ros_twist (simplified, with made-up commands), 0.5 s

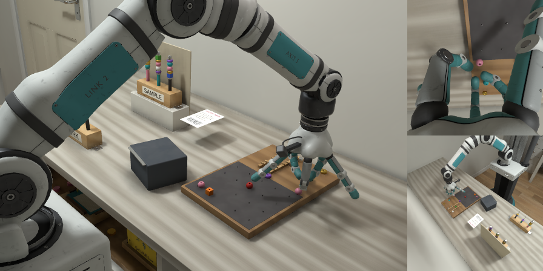R 681 -132 59, 0 0 -100, 87 50 0, 22, tips 0 -19 133, 112 -37 130, 11 15 132, -11 16 132, -113 -37 129. Base. Camera -110 -565 622, 64 62 -46, 71 -70 3

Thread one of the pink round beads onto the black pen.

twist: {linear: {x: 0.001, y: 0.010, z: -0.021}, angular: {x: 0.00, y: 0.00, z: 0.00}}
gripper: {position: 0.022}
thumb: {thumb_x: 0.000, thumb_y: 0.000, thumb_z: 0.000}
index: {index_x: 0.000, index_y: 0.000, index_z: 0.000}
middle: {middle_x: 0.000, middle_y: 0.000, middle_z: 0.000}
ring: {ring_x: 0.000, ring_y: 0.000, ring_z: 0.000}
little: {little_x: 0.000, little_y: 0.000, little_z: 0.000}
cmd_vel: {linear: {x: 0.000, y: 0.000}, angular: {z: 0.000}}
